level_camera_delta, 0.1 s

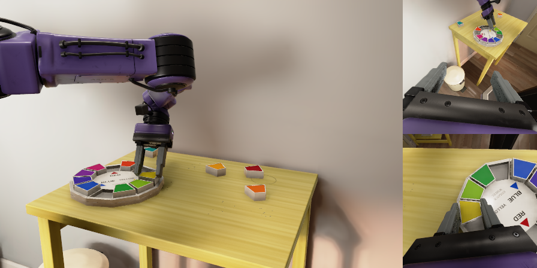R -132 333 851, -9 79 -61, -99 0 14, 44. L -690 132 872, 80 56 23, 21 10 -97, 94. Camera 382, 0 27 96, 100 0 0

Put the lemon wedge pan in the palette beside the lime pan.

R500507500500500500495 L500500500
